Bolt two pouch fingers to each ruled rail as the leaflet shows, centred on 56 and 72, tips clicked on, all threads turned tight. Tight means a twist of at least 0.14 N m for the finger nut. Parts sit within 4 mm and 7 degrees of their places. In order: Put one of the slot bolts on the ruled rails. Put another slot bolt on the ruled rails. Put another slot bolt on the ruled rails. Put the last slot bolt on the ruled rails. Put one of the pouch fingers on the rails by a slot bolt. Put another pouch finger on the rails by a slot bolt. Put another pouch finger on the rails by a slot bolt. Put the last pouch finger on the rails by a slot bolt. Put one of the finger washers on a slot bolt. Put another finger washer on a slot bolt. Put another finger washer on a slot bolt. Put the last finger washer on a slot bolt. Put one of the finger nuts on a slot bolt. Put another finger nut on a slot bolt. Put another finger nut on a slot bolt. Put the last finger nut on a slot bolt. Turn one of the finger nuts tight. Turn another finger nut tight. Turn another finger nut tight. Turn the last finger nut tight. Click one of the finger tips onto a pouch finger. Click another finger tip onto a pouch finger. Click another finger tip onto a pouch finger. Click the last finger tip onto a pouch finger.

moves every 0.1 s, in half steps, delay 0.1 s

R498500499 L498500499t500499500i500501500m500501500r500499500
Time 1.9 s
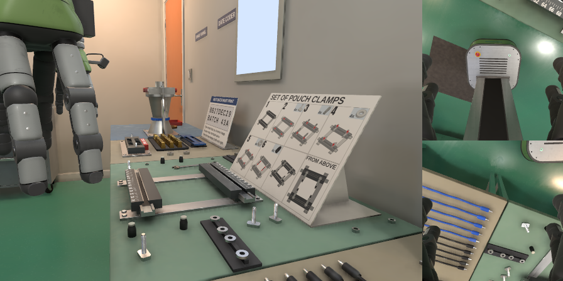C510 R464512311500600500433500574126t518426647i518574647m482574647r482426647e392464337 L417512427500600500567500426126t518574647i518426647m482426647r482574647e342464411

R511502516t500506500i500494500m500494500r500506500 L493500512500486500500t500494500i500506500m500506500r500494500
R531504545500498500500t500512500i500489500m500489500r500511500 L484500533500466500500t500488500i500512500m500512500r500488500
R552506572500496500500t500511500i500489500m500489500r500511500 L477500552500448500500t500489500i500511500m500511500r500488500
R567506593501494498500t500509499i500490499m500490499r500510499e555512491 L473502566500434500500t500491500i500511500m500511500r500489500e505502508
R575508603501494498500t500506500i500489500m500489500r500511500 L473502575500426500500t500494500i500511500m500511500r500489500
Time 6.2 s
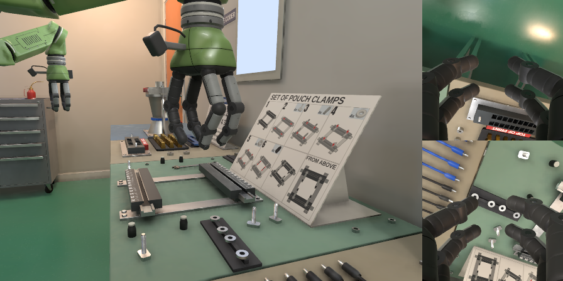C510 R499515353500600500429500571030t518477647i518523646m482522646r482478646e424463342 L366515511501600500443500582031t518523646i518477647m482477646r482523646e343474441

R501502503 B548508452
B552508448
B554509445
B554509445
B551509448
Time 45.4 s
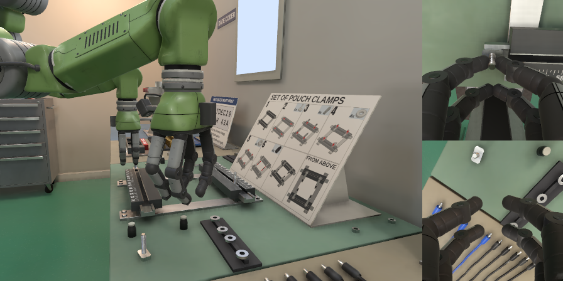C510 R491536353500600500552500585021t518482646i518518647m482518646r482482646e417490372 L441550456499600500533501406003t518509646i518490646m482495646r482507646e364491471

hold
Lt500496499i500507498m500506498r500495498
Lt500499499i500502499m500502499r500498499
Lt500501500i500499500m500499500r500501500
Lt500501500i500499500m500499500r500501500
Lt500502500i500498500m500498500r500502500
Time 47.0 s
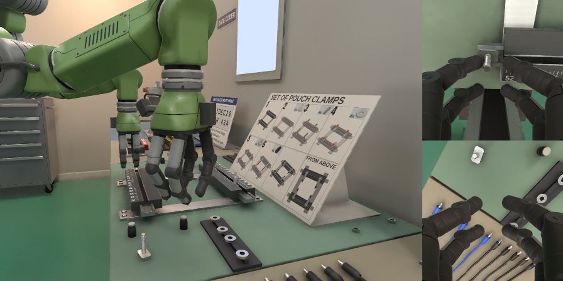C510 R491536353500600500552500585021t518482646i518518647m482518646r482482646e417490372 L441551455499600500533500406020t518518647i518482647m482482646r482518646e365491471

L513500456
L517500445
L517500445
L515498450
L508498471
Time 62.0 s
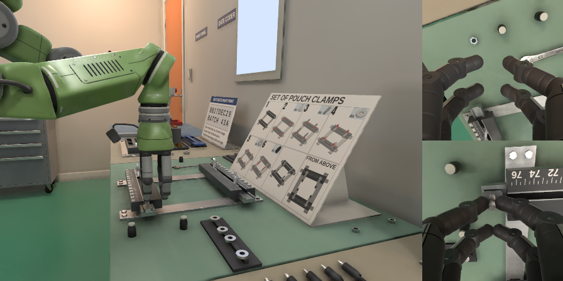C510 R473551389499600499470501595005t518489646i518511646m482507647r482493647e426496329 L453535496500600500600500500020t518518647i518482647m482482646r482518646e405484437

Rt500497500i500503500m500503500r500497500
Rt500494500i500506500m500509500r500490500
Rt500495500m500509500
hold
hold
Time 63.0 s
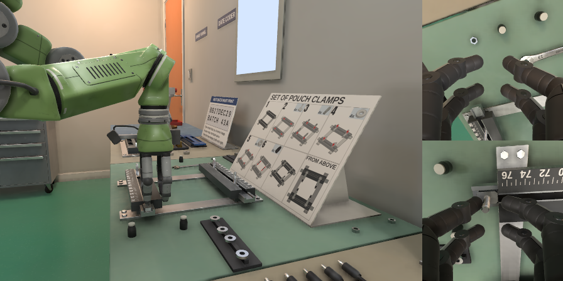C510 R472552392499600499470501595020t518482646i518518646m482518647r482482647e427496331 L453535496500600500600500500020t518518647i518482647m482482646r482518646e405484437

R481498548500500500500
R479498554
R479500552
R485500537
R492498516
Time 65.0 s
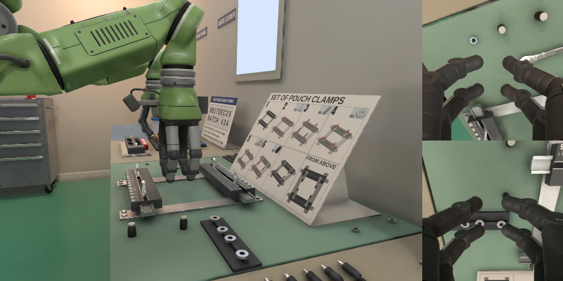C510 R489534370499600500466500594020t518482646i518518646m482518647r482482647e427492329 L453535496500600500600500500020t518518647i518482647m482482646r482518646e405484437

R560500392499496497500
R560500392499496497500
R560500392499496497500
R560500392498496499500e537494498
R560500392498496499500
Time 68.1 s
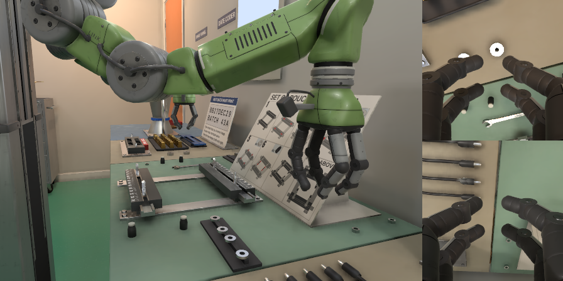C510 R546534357500600499459500591020t518482646i518518646m482518647r482482647e473491372 L474535547500600500600500500020t518518647i518482647m482482646r482518646e426483487

hold
hold
hold
hold
hold
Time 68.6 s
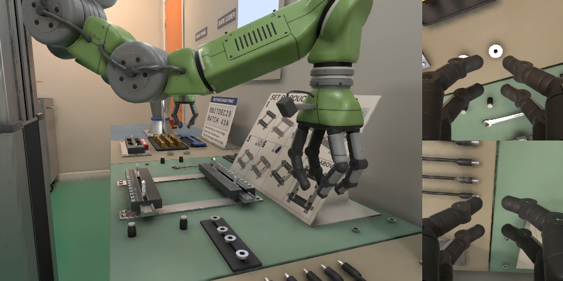C510 R546534357500600500459500591020t518482646i518518646m482518647r482482647e474491373 L474534547500600500600500500020t518518647i518482647m482482646r482518646e426483488

hold
hold
hold
hold
L520498473500494500500t500502500i500498500m500498500r500502500
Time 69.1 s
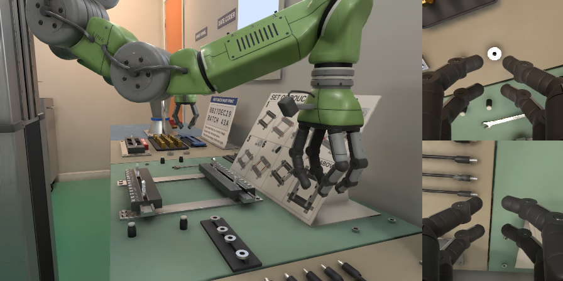C510 R547534358500600500459500591020t518482646i518518646m482518647r482482647e474491374 L475535548500600500600500500020t518518647i518482647m482482646r482518646e427483488

L548502449500490500500t500507500i500494500m500493500r500507500
L575508433500484500500i500494500
L591516428500480500500
L605524437500480500500r500502500
L612534453499480497500
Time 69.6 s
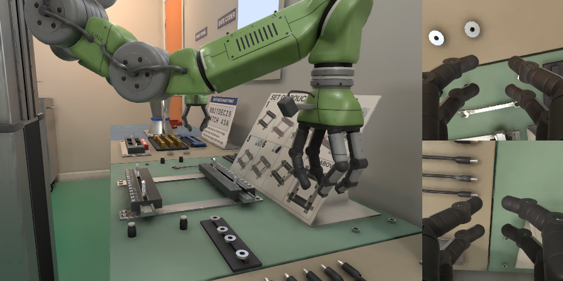C510 R547534358500600500459500591020t518482646i518518646m482518647r482482647e474491374 L486536537500600500600500509031t518524647i518477647m482477647r482524646e431485486

L618542467499478497500
L617546476499480497500
L612544482501480498500
L605542484501482496500
L581532488501486496500
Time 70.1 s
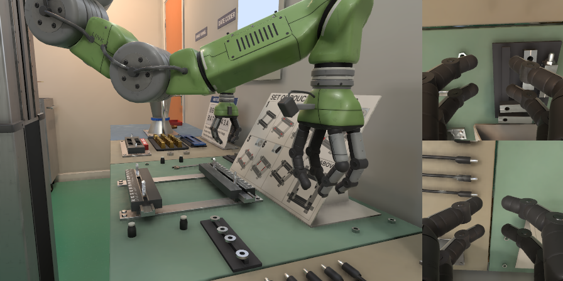C510 R547534358500600500459500591020t518482646i518518646m482518647r482482647e474491374 L516546526499600500596501527033t518525647i518476647m482475647r482525646e451487491

L556520492499490496500
L527510497
hold
L497498501501500498500
hold
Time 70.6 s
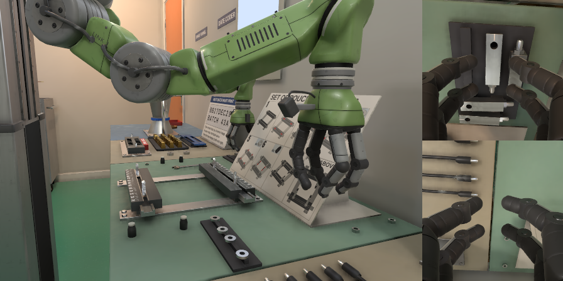C510 R547534357500600500459500591020t518482646i518518646m482518647r482482647e474491374 L532553524500600500593500536033t518525647i518476647m482475647r482525646e462484493

hold
L500500500
hold
hold
hold
hold
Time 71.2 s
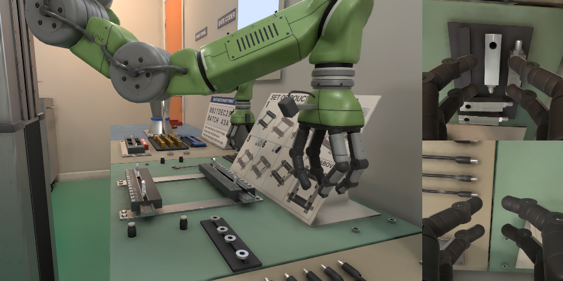C510 R547534357500600500459500591020t518482646i518518646m482518647r482482647e474491374 L533553524500600500593500536033t518525647i518476647m482475647r482525646e462484493

hold
L497496501
hold
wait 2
L486506497492500497500
L475512493487500495500
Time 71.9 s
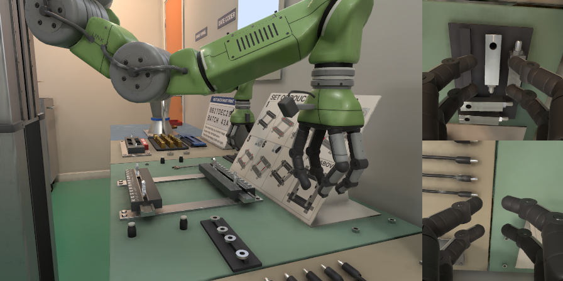C510 R547534357500600500459500591020t518482646i518518646m482518647r482482647e474491374 L533553524500600500593500536033t518525647i518476647m482475647r482525646e462484493

L472516494485500495500
L478516496489502494500
L486516497
L494512498498500499500
hold
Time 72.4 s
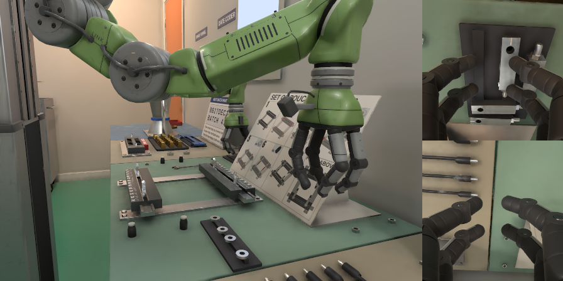C510 R546534357500600500459500591020t518482646i518518646m482518647r482482647e474491374 L528557523504599491594499535033t518525647i518476647m482475647r482525646e456488494

hold
L492502497
L487502495
L485504495
L485504495r500500501
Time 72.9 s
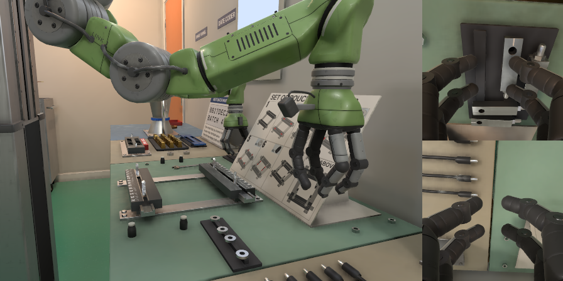C510 R547534357500600500459500591020t518482646i518518646m482518647r482482647e474491374 L527557523504599491593499536033t518525647i518476647m482475647r482525646e455488494

hold
L494502498t500499500
L502494501
L509484503r500498500
L518478509
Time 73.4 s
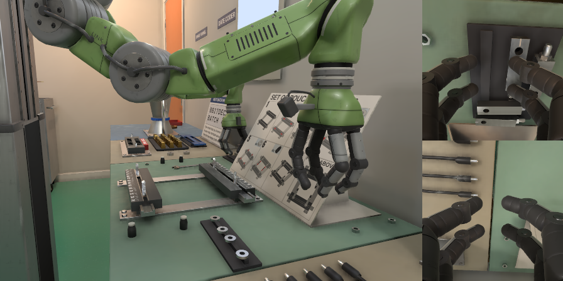C510 R547534357500600500459500591020t518482646i518518646m482518647r482482647e474491374 L526557522504599490593499536033t518524647i518476647m482475647r482526647e454489493

L522480510
L515488505
hold
hold
hold
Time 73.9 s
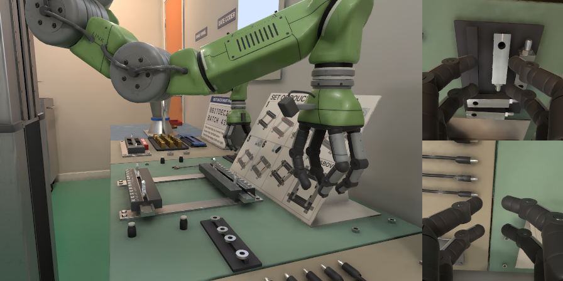C510 R547534357500600500459500591020t518482646i518518646m482518647r482482647e474491374 L530553524504599490593500536033t518524647i518476647m482475647r482524647e458486495

hold
L505510504
L513520505500502500500
L511520504
L504516501
Lt500501500
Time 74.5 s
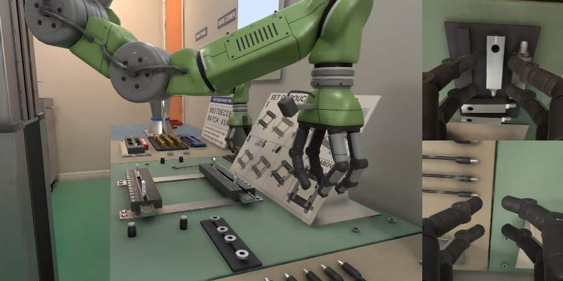C510 R547534357500600500459500591020t518482646i518518646m482518647r482482647e474491374 L532556524504599490594500535032t518523646i518476647m482475647r482524647e461485496

L494510498t500503501
Lt500504501
Lt500504502
Lt500506502i500498500m500499500r500501500
hold
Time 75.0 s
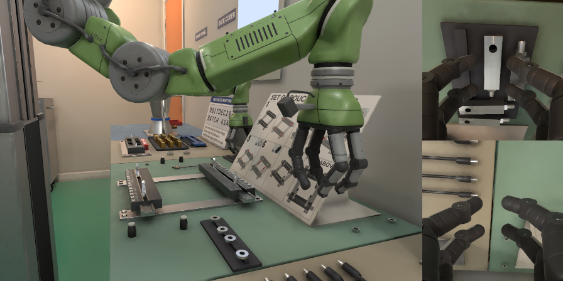C510 R546534357500600500459500591020t518482646i518518646m482518647r482482647e474491374 L533557524505600491594499535031t518522645i518476647m482475647r482524647e461485496

Lt500507502i500499500
L494508500t500508503
Lt500508503
Lt500509503
hold
Lt500509502
Lt500510502
L496508501t500502502i500503500m500503500r500496500
L496494499t500499500i500503499r500496499
L496482499t500494499i500508498m500507498r500491497
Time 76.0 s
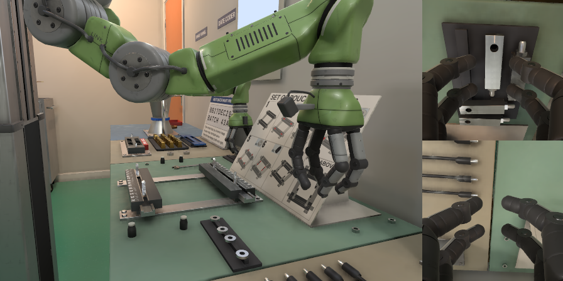C510 R546534357500600500459500591020t518482646i518518646m482518647r482482647e474491374 L532556524505600492594499535035t518525647i518475647m482475647r482525647e461485496

L497482501t500492498i500509498m500509498r500491497
L496488501
Lt500495499i500506499m500506499r500495499
Lt500502501i500496502m500496502r500505502
L498502499i500495502
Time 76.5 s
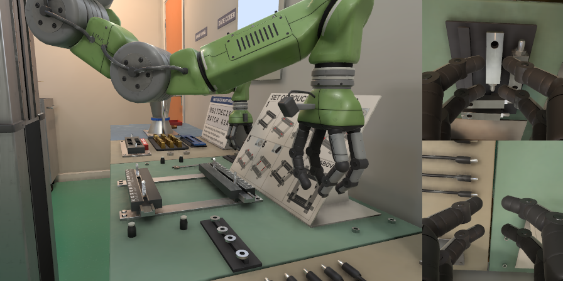C510 R547534357500600500459500591020t518482646i518518646m482518647r482482647e474491374 L532554524504599491594500535017t518517645i518485645m482485645r482514644e461485496

L499516502
L499526504500502500500
L497520503
hold
L496500499
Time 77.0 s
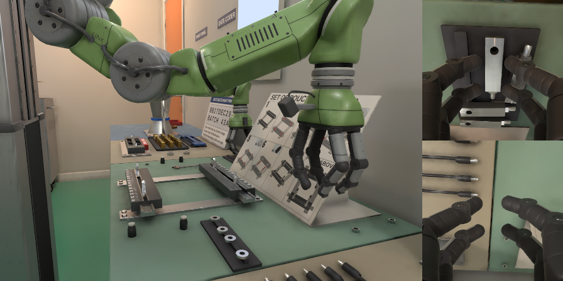C510 R547534358500600500459500591020t518482646i518518646m482518647r482482647e474491374 L532558525503599490594500534024t518520646i518480647m482480647r482520646e461485496

hold
hold
hold
Lt500506500i500494500m500494500r500506500
hold
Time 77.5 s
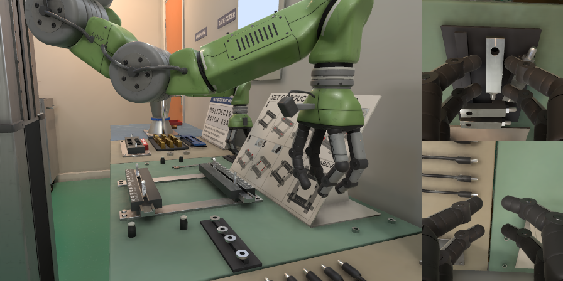C510 R547534357500600500459500591020t518482646i518518646m482518647r482482647e474491374 L532558525504599490594500534025t518520646i518480647m482480647r482520646e461485496

hold
hold
hold
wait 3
L498492499t500495500i500505500m500506500r500496501
L498484499
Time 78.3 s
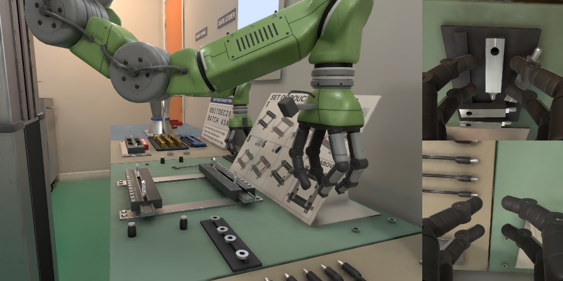C510 R547534357500600500459500591020t518482646i518518646m482518647r482482647e474491374 L532558525504599490594500534036t518526646i518474647m482474647r482525646e461485496

L498480499i500505500r500496500
L497478501t500497499i500505498m500505498r500495498
L498486499t500499500i500501500m500501500r500499500
hold
L498498499r500501501
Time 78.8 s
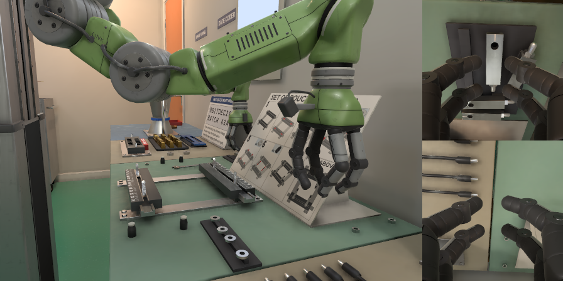C510 R547534357500600500459500591020t518482646i518518646m482518647r482482647e474491374 L532554525504599491594500534024t518520646i518480646m482481646r482520646e461485496

hold
L497500501
L497512501
L498524499
L498528499
L498524499
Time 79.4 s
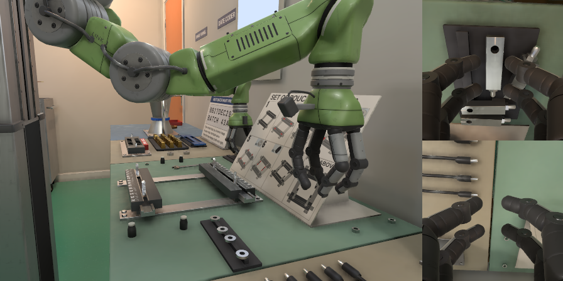C510 R547534357500600500459500591020t518482646i518518646m482518647r482482647e474491374 L532557525503599490594500534025t518520646i518479647m482480647r482521647e461485496

L498514499
L498506499
hold
hold
Lt500498500i500503500m500503500r500498500
Lt500496500i500505500m500505500r500495500
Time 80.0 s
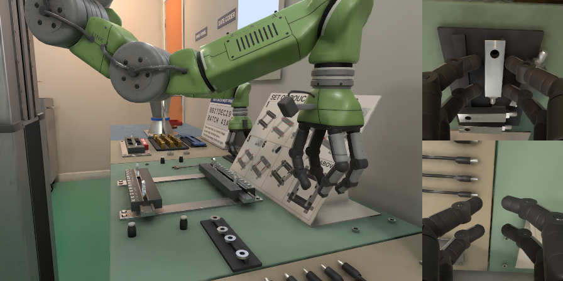C510 R547534357500600500459500591020t518482646i518518646m482518647r482482647e474491374 L532560525504599490594500534025t518520646i518479647m482480647r482520647e461486497

Lt500496500i500505500m500505500
Lt500496500i500505500m500506500r500495500
Lt500501500i500501500m500502500r500499500
Lt500492497i500513495m500513495r500487495
Lt500484492i500524488m500525487r500475488
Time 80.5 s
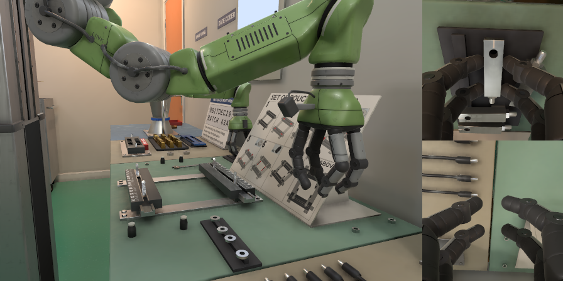C510 R547534357500600500459500591020t518482646i518518646m482518647r482482647e474491374 L532560525504599490594500534018t518518647i518483647m482484648r482517647e461486497

Lt500477489i500531483m500532482r500467482
Lr500468483
Lt500479490
L498492499r500469483
L495470496500502500500
L488448487500508500500
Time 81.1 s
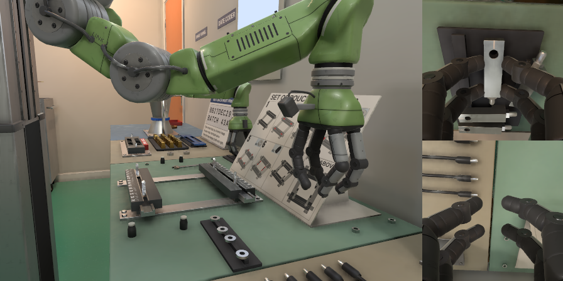C510 R547534357500600500459500591020t518482646i518518646m482518647r482482647e474491374 L532560525504599490594500534014t518515646i518485646m482485646r482515646e461486496

L460442456503530497500
L433450425506552496500
L416456407505564498500
L414458402505566498500
L415460404504568499500
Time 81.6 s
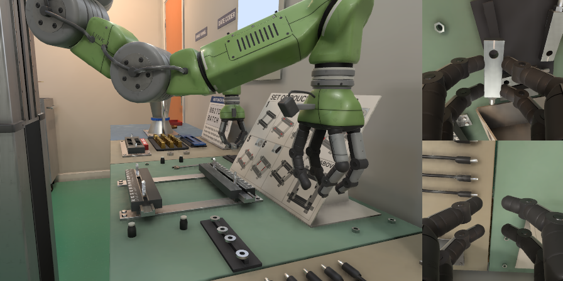C510 R547534357500600500459500591020t518482646i518518646m482518647r482482647e474491374 L521547512504600493600496503014t518515646i518485646m482485646r482515646e447489486

L417464405504570499500
Re502502501 L425470401504570501500e418482461
L430480397504572501500
L443494391504574501500
L455510388504572501500
